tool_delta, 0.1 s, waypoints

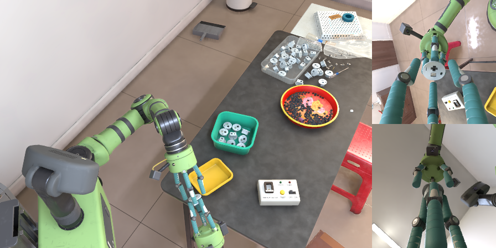R -11 991 513, -30 -75 59, -83 51 22, 21. L -17 974 528, 29 75 -60, -85 49 20, 52. Camera 1323, -3 77 63, 100 4 0

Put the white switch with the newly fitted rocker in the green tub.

R500500500500501500479 L500500500501500501457
